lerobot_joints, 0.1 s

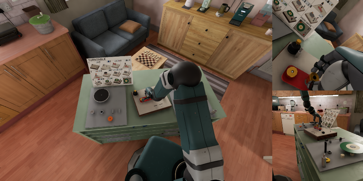R joints -43 54 112 -23 5, 440 374 113, -3 4 -100, 78 62 0, 18, tips 16 30 124, 24 63 125, 6 62 125. Torso joints 845. Base. Head 32 58. Camera -1 210 943, 45 28 -85, 53 -85 0
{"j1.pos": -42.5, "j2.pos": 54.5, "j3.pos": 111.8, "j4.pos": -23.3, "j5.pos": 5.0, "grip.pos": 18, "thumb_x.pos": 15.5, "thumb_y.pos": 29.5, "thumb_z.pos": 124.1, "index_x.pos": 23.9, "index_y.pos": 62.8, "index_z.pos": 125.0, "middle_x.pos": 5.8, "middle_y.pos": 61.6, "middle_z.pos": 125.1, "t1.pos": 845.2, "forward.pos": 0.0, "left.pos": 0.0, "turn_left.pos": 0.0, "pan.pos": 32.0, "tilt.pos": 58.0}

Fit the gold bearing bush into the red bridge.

{"j1.pos": -42.5, "j2.pos": 54.7, "j3.pos": 111.5, "j4.pos": -23.2, "j5.pos": 4.9, "grip.pos": 3, "thumb_x.pos": 16.4, "thumb_y.pos": 41.0, "thumb_z.pos": 120.5, "index_x.pos": 22.9, "index_y.pos": 56.4, "index_z.pos": 123.2, "middle_x.pos": 5.6, "middle_y.pos": 55.7, "middle_z.pos": 122.9, "t1.pos": 845.2, "forward.pos": 0.0, "left.pos": 0.0, "turn_left.pos": 0.0, "pan.pos": 32.2, "tilt.pos": 58.0}
